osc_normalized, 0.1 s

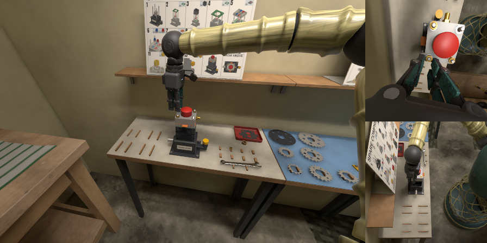R 674 43 222, 1 1 -100, -95 33 0, 18. Camera 139 1 509, 82 2 -57, 2 -100 0

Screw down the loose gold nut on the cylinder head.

[-0.023, -0.002, -0.001, 0.000, -0.003, 0.256, 0.67]
